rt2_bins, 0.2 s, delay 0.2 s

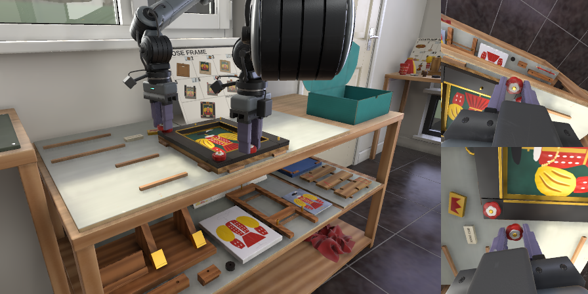R 291 -243 81, 0 0 -100, -78 62 0, 33. L 50 -69 80, 1 1 -100, 62 78 1, 32. Base. Camera 105 572 326, 2 -93 -36, -100 -2 -1

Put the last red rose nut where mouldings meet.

0 128 128 128 128 128 128 195 128 128 128 128 128 128 195 117 105 111
